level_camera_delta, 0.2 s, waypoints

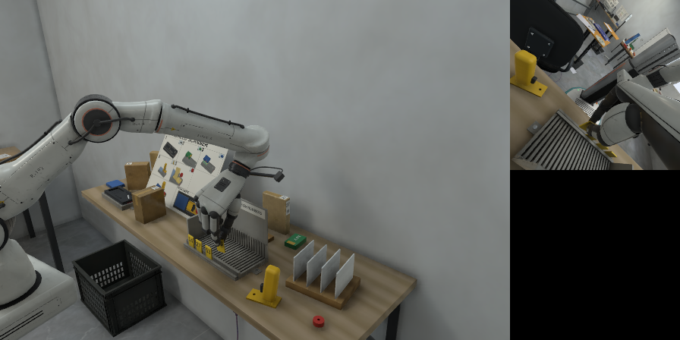R -117 546 917, -14 98 11, -66 -1 -75, 0, tips 22 55 176, 24 75 178, 9 64 89, -15 61 80, -31 60 72. Base. Camera 643, -1 35 94, 100 3 0

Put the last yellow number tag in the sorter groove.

R498516492501514500500t502511496i501489496m500500500r500501500l501500500
